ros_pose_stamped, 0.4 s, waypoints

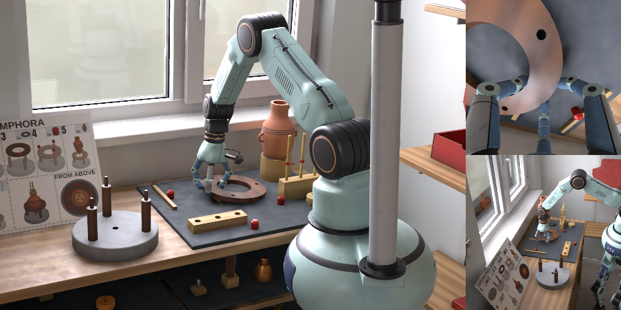R 312 -464 40, 6 3 -100, 86 51 7, 48, tips 0 -35 146, 25 17 145, -25 17 145. Base. Camera 166 1370 830, 4 -94 -35, -100 -6 4
pose: {position: {x: 0.3120, y: -0.4641, z: 0.0397}, orientation: {x: 0.492, y: 0.870, z: 0.030, w: 0.019}}
gripper: {position: 0.0476}
thumb: {thumb_x: 0.0000, thumb_y: -0.0351, thumb_z: 0.1461}
index: {index_x: 0.0252, index_y: 0.0167, index_z: 0.1452}
middle: {middle_x: -0.0250, middle_y: 0.0165, middle_z: 0.1449}
base: {forward: 0.0000, left: 0.0000, turn_left: 0.000}

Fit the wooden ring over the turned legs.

pose: {position: {x: 0.3338, y: -0.4439, z: 0.0949}, orientation: {x: 0.511, y: 0.859, z: 0.026, w: 0.017}}
gripper: {position: 0.0326}
thumb: {thumb_x: 0.0000, thumb_y: -0.0212, thumb_z: 0.1421}
index: {index_x: 0.0162, index_y: 0.0057, index_z: 0.1412}
middle: {middle_x: -0.0170, middle_y: 0.0055, middle_z: 0.1409}
base: {forward: -0.0001, left: 0.0000, turn_left: 0.000}
